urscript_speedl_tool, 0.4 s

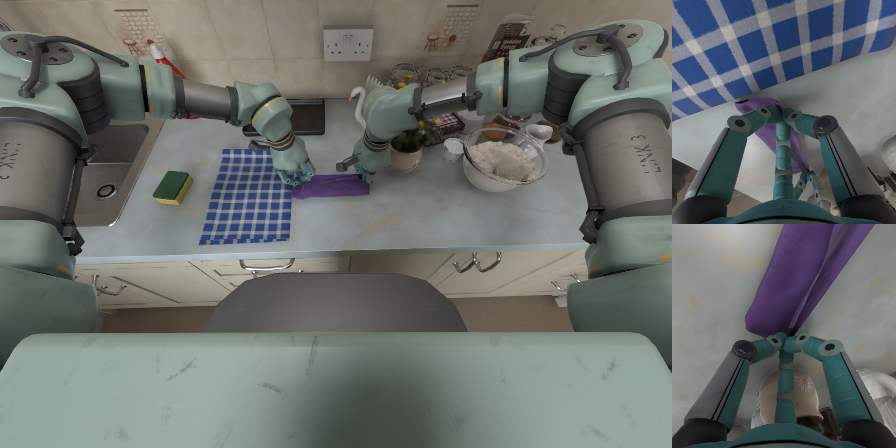R 83 533 464, -5 98 20, -3 -21 98, 0, tips 0 -3 146, 2 5 140, -7 8 146. L -99 536 458, 14 98 13, -26 -9 96, 0, tips 0 5 147, 6 -7 146, -6 -4 142. Base. Head 0 60. Camera 1485, 0 87 50, 100 0 0

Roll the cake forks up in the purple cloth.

speedl(in_tool([-0.002, 0.003, 0.007, 0.00, 0.00, 0.00]), a=5) # right
rq_move(179) # right
set_thumb([0.000, 0.000, 0.000]) # right
set_index([0.000, 0.000, 0.000]) # right
set_middle([0.000, 0.000, 0.000]) # right
speedl(in_tool([0.000, 0.004, 0.007, -0.01, 0.02, 0.00]), a=5) # left
rq_move(177) # left
set_thumb([0.000, 0.000, 0.000]) # left
set_index([0.000, 0.000, 0.000]) # left
set_middle([0.000, 0.000, 0.000]) # left
set_base([0.000, 0.000, 0.000])
set_head([0.00, 0.00])
